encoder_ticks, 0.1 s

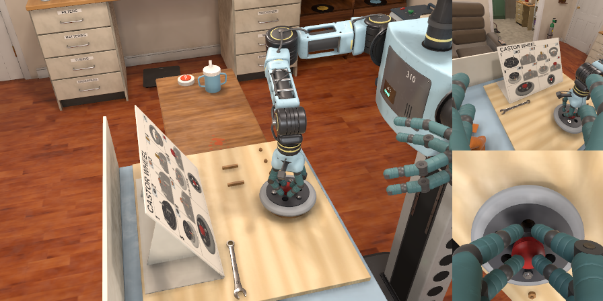R joints 87 15 -99 96 87 -81 112, 407 14 90, 0 -1 -100, 87 -50 0, 7, tips 18 -12 131, 19 11 131, -19 12 131, -19 -11 131. L joints -4 48 72 134 -68 90 -90, 331 346 446, 79 -56 -27, -55 -83 11, 112, tips 19 66 131, 19 -66 131, -19 -66 131, -19 66 131. Torso joints 740. Base. Camera 721 883 942, -14 -78 -62, -98 21 -4
3042,2213,922,3146,3032,1122,3325,7,18,-12,131,19,11,131,-19,12,131,-19,-11,131,2006,2595,2870,3576,1275,3077,1026,112,19,66,131,19,-66,131,-19,-66,131,-19,66,131,740,0,0,2048

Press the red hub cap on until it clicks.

3034,2221,918,3150,3026,1135,3323,7,19,-12,131,19,12,131,-19,12,132,-19,-12,132,2007,2602,2866,3573,1274,3073,1027,112,19,66,131,19,-66,131,-19,-66,131,-19,66,131,738,0,0,2048
